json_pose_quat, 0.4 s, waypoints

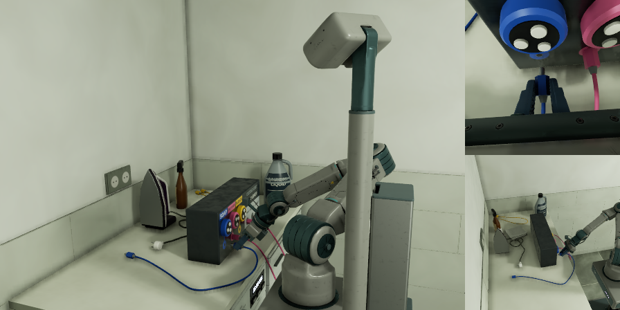R 371 -270 68, 65 1 -76, 2 -100 0, 20. Base. Camera -157 1057 698, 37 -91 -20, -93 -38 -2
{"arm": {"position": [0.371, -0.270, 0.068], "rotation": [0.001, -0.939, -0.008, -0.344], "gripper": 0.020}, "base": [0.000, 0.000, 0.000]}

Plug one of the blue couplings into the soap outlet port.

{"arm": {"position": [0.394, -0.268, 0.066], "rotation": [0.005, -0.940, -0.011, -0.340], "gripper": 0.000}}
